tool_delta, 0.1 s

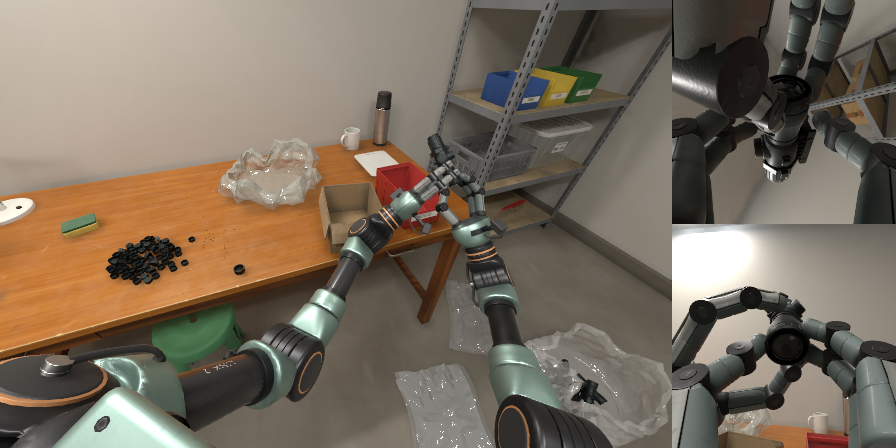R 264 324 525, -36 -68 64, 90 -9 42, 25, tips 0 -20 144, 12 22 146, -12 21 146. L 253 307 542, 77 -57 29, 19 63 75, 45, tips 0 33 145, 12 -29 147, -12 -30 146. Head 25 40. Camera 1373, 0 65 76, 100 0 0

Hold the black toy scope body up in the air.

R500500500500500500485t500533482i500470487m500472488 L500500500500500500499t500498500i500500500m500499500
